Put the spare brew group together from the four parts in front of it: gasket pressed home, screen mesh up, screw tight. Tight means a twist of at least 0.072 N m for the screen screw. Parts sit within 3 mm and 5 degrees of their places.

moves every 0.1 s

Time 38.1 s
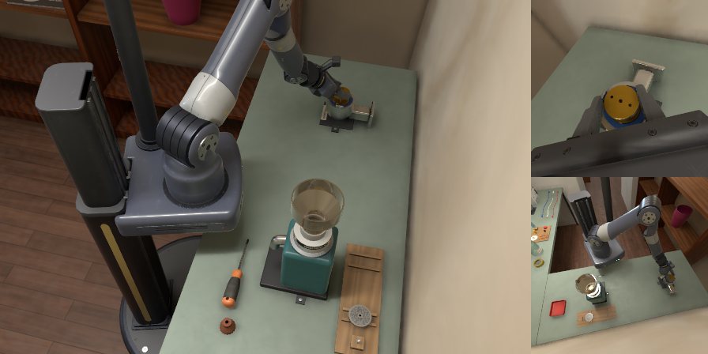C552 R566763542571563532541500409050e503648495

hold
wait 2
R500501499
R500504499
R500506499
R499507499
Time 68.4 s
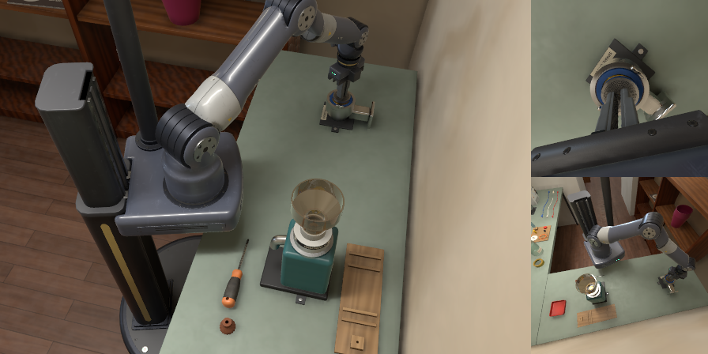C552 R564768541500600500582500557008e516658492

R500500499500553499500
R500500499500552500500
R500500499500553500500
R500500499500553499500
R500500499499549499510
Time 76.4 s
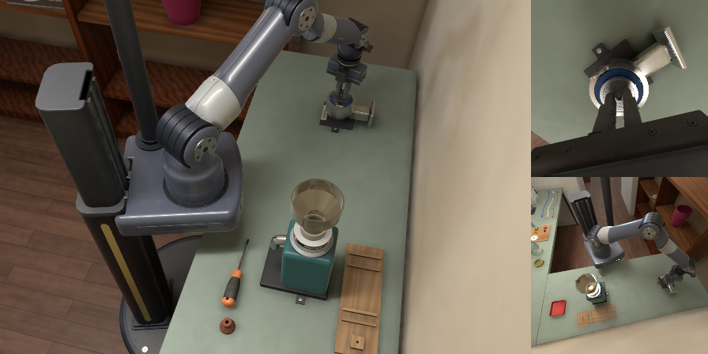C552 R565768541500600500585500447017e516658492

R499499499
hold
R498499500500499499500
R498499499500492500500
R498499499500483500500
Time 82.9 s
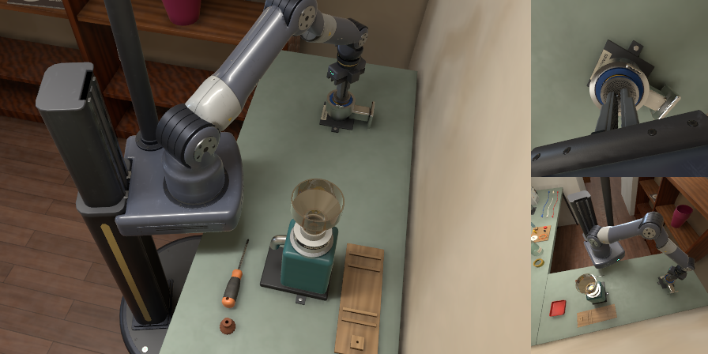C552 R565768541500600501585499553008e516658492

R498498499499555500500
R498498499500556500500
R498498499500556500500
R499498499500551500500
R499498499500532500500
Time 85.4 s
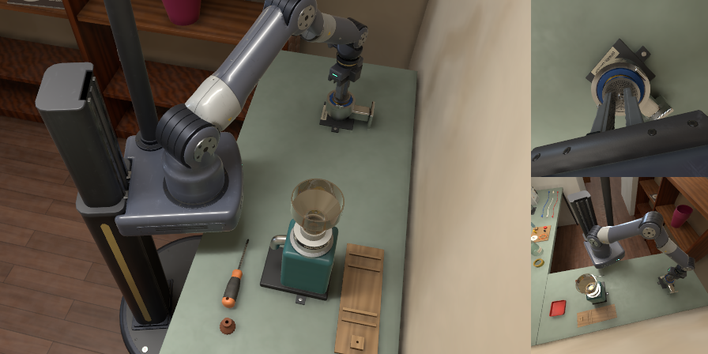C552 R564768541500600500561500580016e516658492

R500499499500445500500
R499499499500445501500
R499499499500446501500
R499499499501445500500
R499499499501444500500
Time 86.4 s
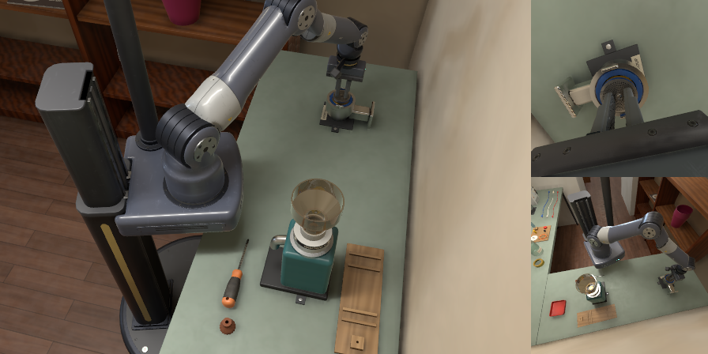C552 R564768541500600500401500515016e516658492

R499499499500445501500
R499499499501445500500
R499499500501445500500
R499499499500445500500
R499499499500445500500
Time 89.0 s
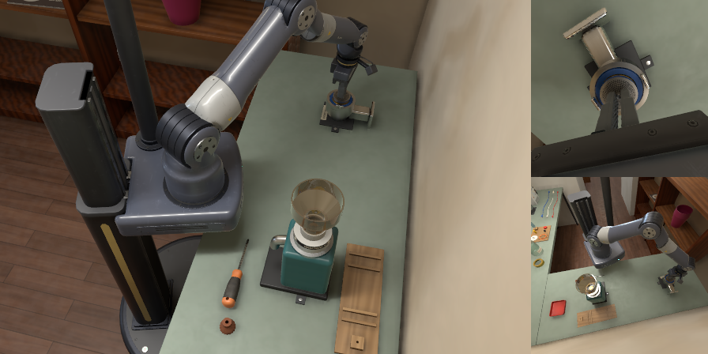C552 R564768541500600500450500413008e516658492

R499499498500555500500
R499499498499555500500
R499499498499555500500
R498499498500555500500
R498499498500555500500
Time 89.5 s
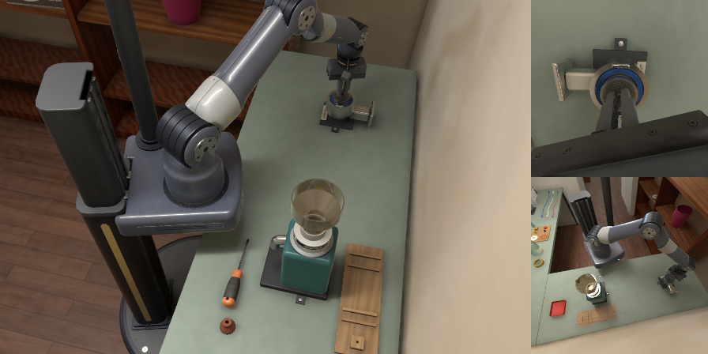C552 R564768541500600500400500500008e516658492

R498499498499555500500
R498499498499555500500
R498499498500554500500
R498499498500555500500
R498499498500555501500
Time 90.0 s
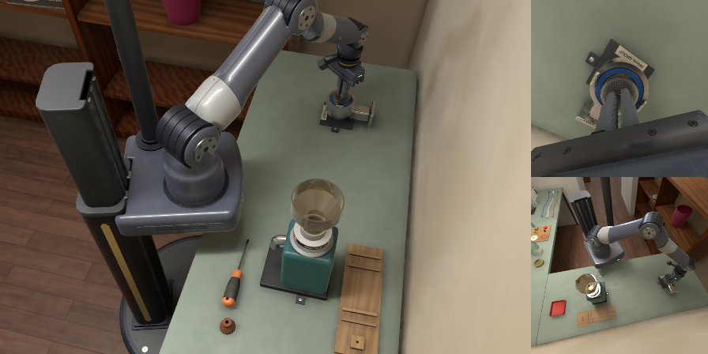C552 R565768541501600500440500580008e516658492

R498499498499555501500
R498499498499556500500
R498499499500556500500
R498499499500555500500
R498499499500555500500
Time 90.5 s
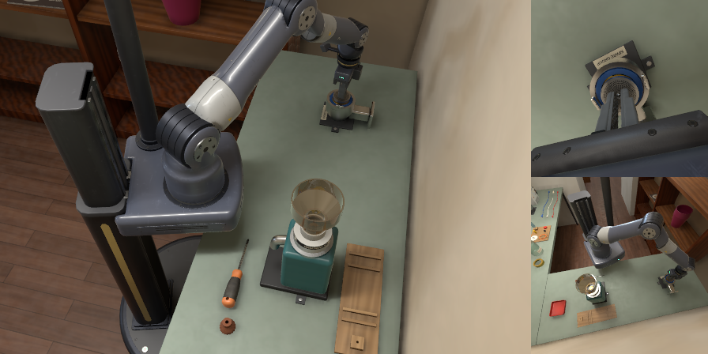C552 R565768541500600500548500588008e516658492

R498498499500555500500
R498498499500556500500
R498498499500555500500
R498498499499555500500
R498498499499555500500
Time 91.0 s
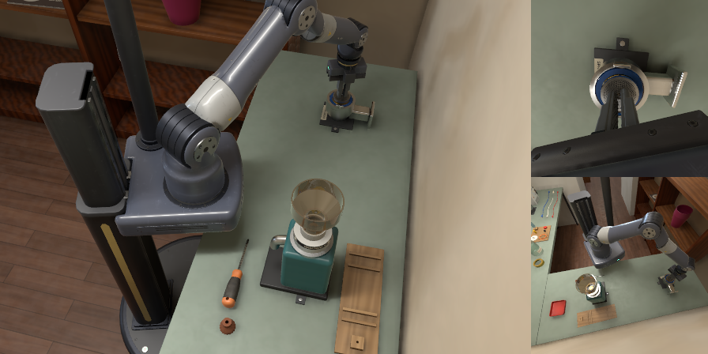C552 R565768541500600500599500514008e516658492

R498498499500556500500
R498498499500543500500
R499498499500521500500
hold
hold
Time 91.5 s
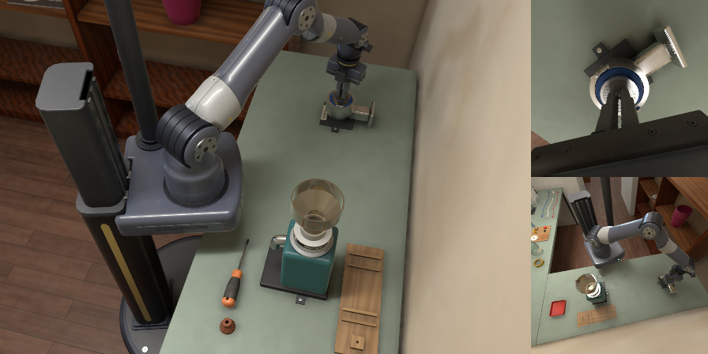C552 R564768541500600500584500446008e516658492

R499498499500500500510
R499498499500500500508
hold
hold
R499499499500496500500
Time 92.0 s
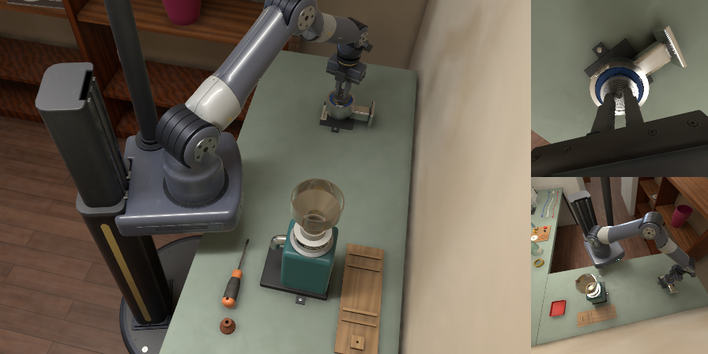C552 R564767541500600500584500446016e516658492

R499500499500478500500
R499499499500459500500
R499499500500450500500
R499499499501449500500
R499499499501449500500
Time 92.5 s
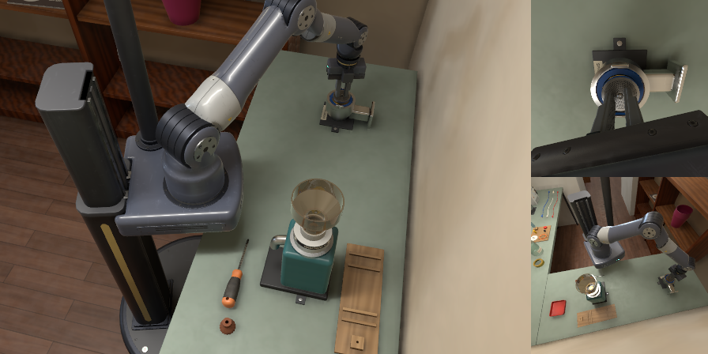C552 R564768541500600500599500514016e516658492

R500499499500449500500
R499499499500448500500
R499499499500448501500
R499499499500449501500
R500499499501449500500
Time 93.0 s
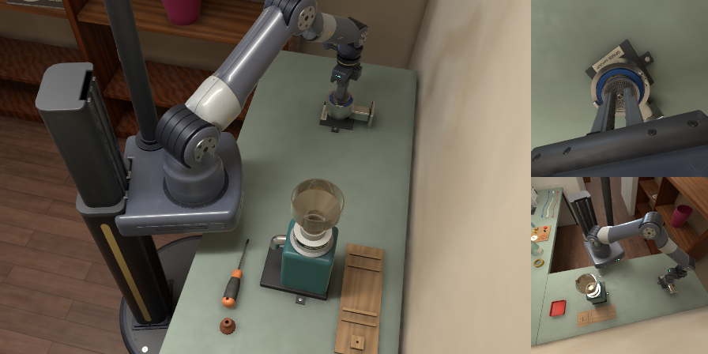C552 R564767541500600500553500585016e516658492

R499499499501449500500
R499499499500449500500
R499499499500448500500
R499499499500448500500
R499499499500449501500
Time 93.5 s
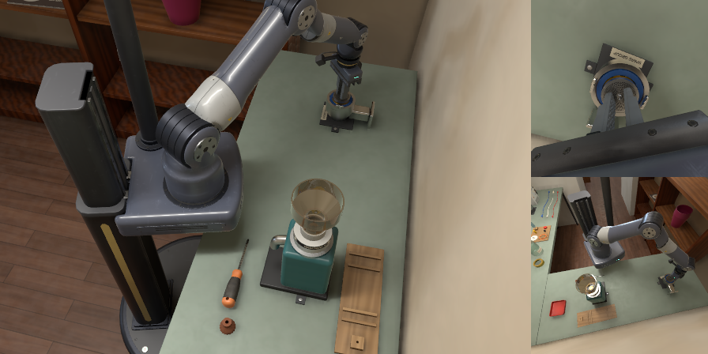C552 R564768541500600500451500587016e516658492

R499499499500449501500
R500499499501450500500
R500499499501449500500
R499499499500448500500
R499499499500448500500
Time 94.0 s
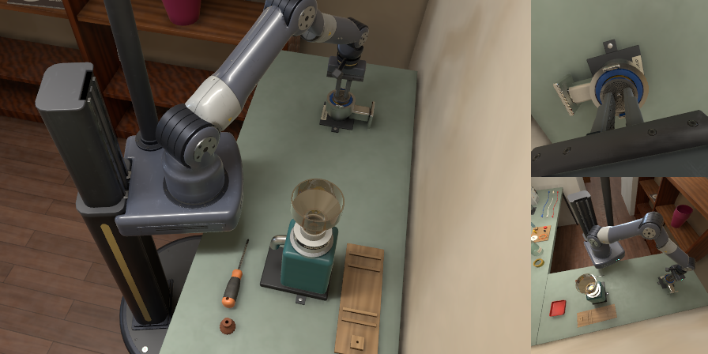C552 R564768541500600500402500520016e516658492

R499499499500448500500
R500499499500448500500
R499499499501449500500
R499499499501449500500
R499499499500449500500
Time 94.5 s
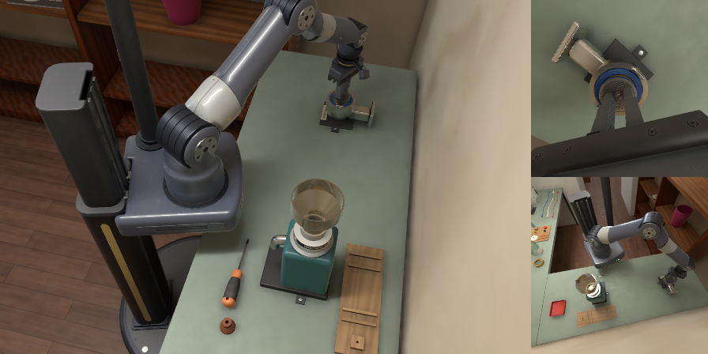C552 R564768541500600500435500424016e516658492

R500499499500448500500
R499499499500448500500
R499499499500449500500
R499499499500449501500
R500499499500452501500
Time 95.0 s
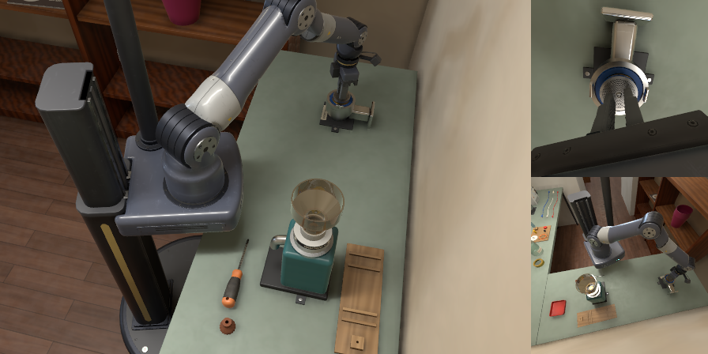C552 R564768541500600499526499403016e516658492

R500499499501470500500
R499499499501489500500
R499499499
R499499499500500500484
hold
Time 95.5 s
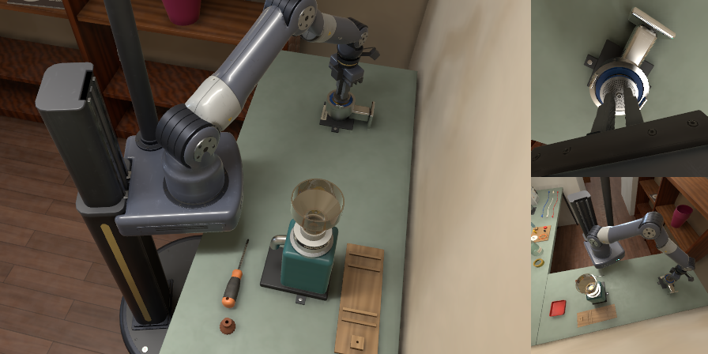C552 R564768541500600500551500414012e516658492

hold
hold
R499499499500504500500
R499499499500522500500
R500499499500541499500
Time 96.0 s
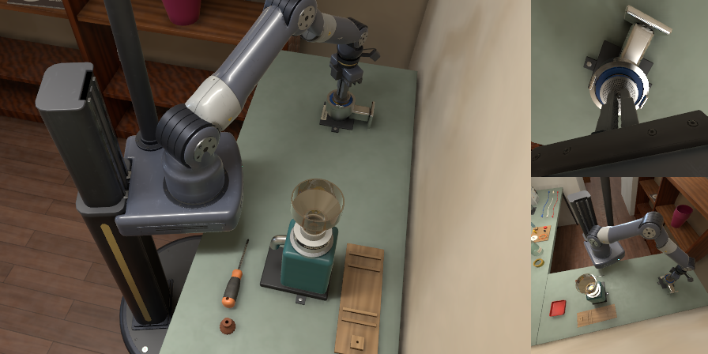C552 R564768541500600500538500408007e516658492

R500499499500549499500
R500499499499550500500
R500499499499552500500
R500499498500551499500
R499499498500551499500
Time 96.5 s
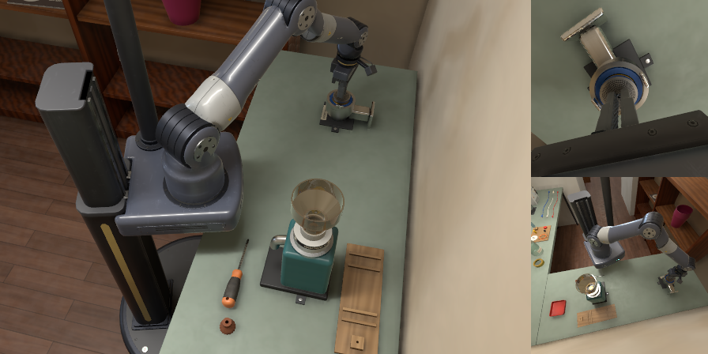C552 R564768541500600500447500415007e516658492

R499499498499551500500
R499499498499552500500
R499499498499551500500
R499499497499552500500
R499499497499551500500
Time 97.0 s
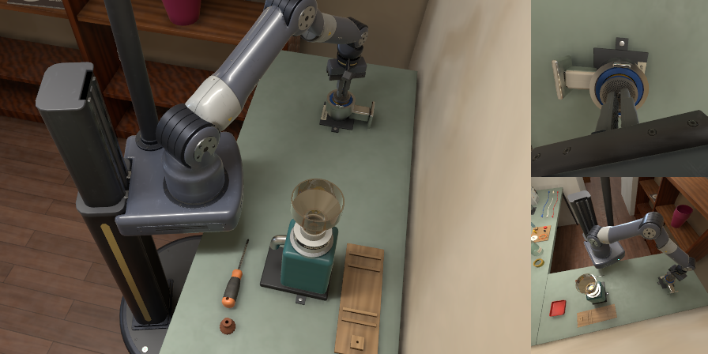C552 R564768541500600500400500496007e516658492

R498499497499551500500
R498499497499551500500
R498499497499550500500
R498499498499551500500
R497499498499552500500
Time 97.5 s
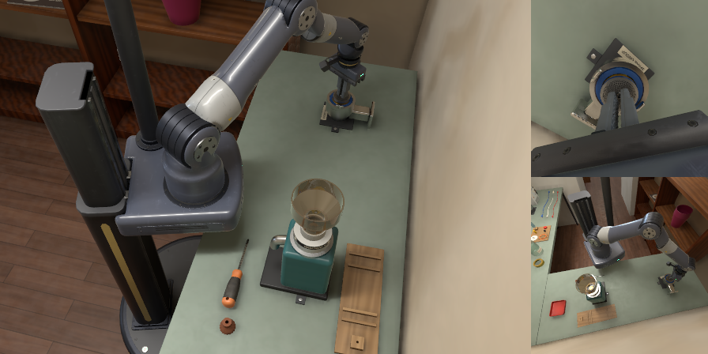C552 R565768541500600500439500579007e516658492

R497499498500552500500
R497498498500552500500
R497498498500551501500
R497498498500551501500
R497498499499550500500
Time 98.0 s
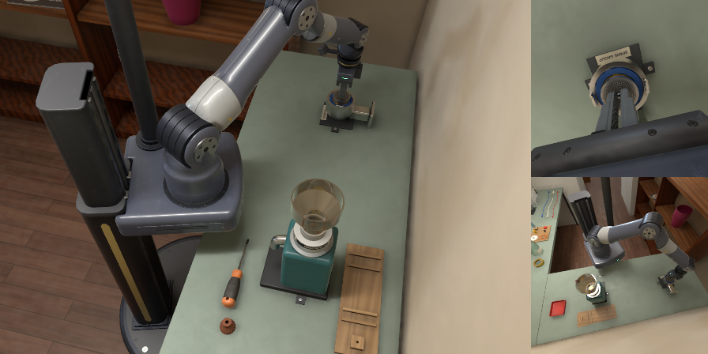C552 R565768541500600501531499595007e516658492

R497498499499547500500
R498498499500543500500
R498498499500541500500
R498498499500541500500
R498498499500541500500
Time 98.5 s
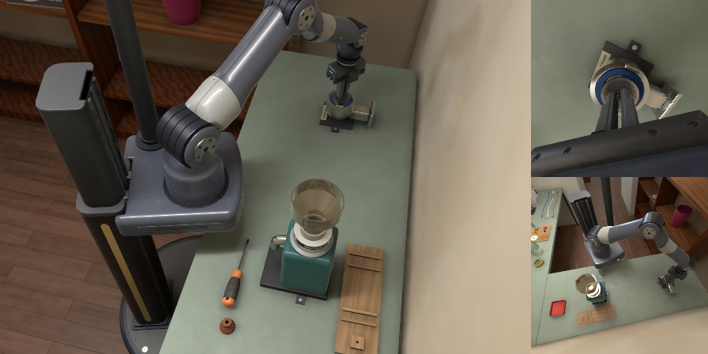C552 R564768541500600500591500541008e516658492

R499498498500541500500
R498499498500541500500
R498499499500541500500
R498499499500542500500
R498499499500539500500
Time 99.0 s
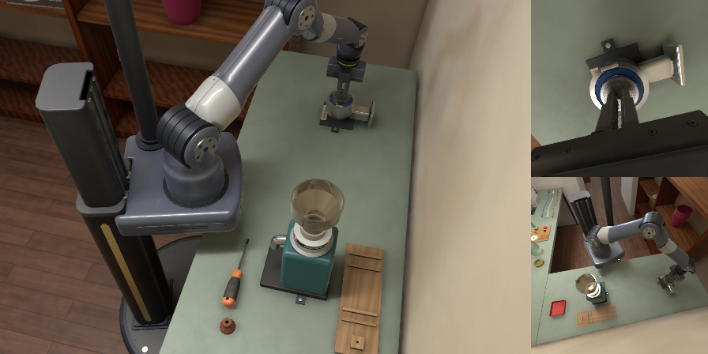C552 R564768541501600500594500466008e516658492

R498499499500524500500
hold
hold
hold
R499499500500500500511
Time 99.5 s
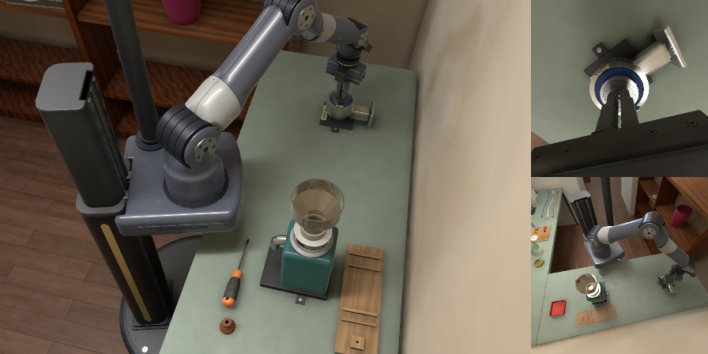C552 R564768541501600500585500447007e516658492

hold
hold
hold
R499492498501500500540
R499481497502499499540
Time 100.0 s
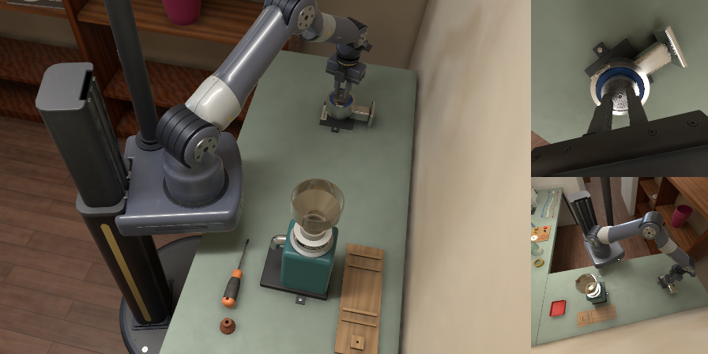C552 R564767541500600500585500447027e515657492

R498475495506496497540
R497477492510493494540
R496480490513491493540
R495482490515490493540
R495484489516490494537
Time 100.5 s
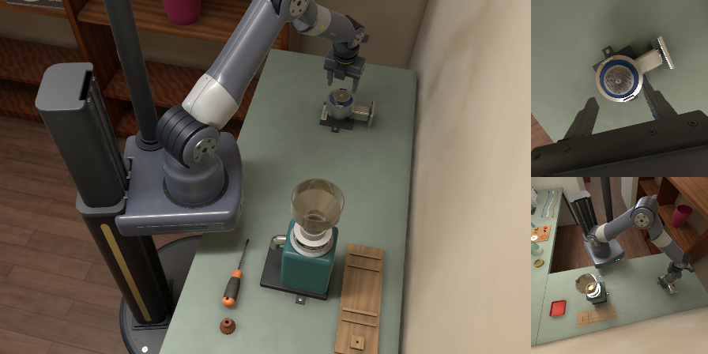C552 R563756538508598517590500457068e510642482

R494484488516490494500
R493484487516490494500
R492485487516491495500
R492486487516491496500
R492486486516490496500
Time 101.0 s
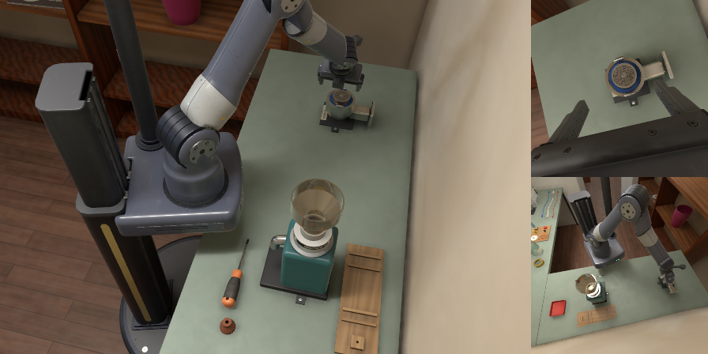C552 R559747530512586550597500475100e507631469

R492488485517490497500
R492491484517491497500
R493493486515492497500
R494495490511494498500
R496497494507496499500
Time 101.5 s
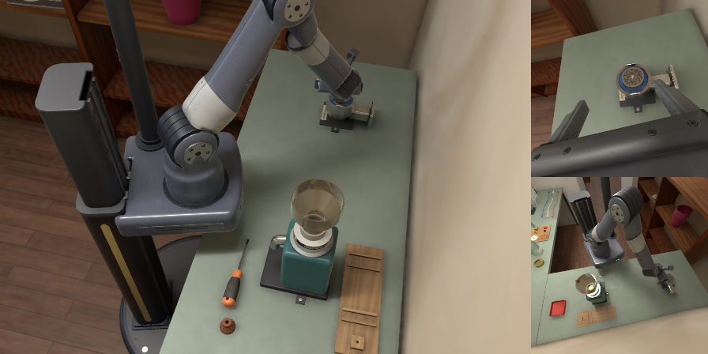C552 R556743523507569572599500490100e511630461

hold
hold
R499499499
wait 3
R500500499
hold
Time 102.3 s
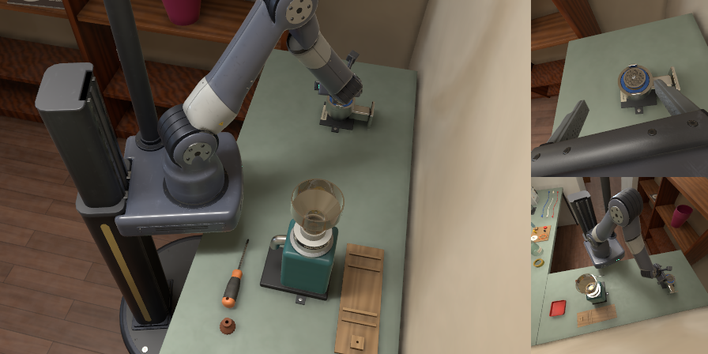C552 R556743522506567574600500492100e512631460

R499500499
hold
hold
hold
hold
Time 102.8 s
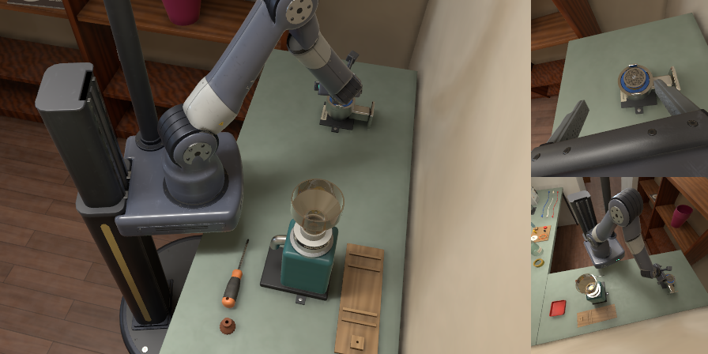C552 R555743522506567574600500492100e512631460

hold
hold
hold
hold
hold
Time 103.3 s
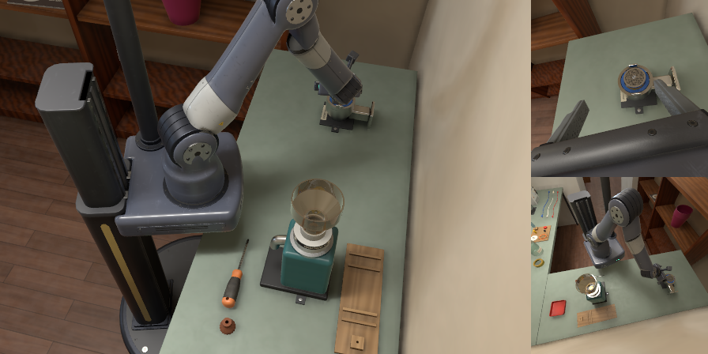C552 R555743522506567574600500492100e512631460

done
